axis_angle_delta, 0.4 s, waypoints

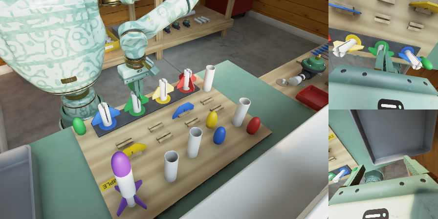R 478 -254 249, 0 0 -100, 0 -100 0, 110. L 369 223 144, -1 -1 -100, 14 -99 0, 3. Base. Camera 910 68 620, -63 30 -71, 43 90 1

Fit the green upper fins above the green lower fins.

right position: 0.1 0.0 -0.1; rotation: 0.77 -0.59 -0.24 0.1
left position: 0.0 0.0 -3.0; rotation: 0.82 -0.55 -0.14 0.4; gripper: 0.0
base: 0.0 0.0 0.0
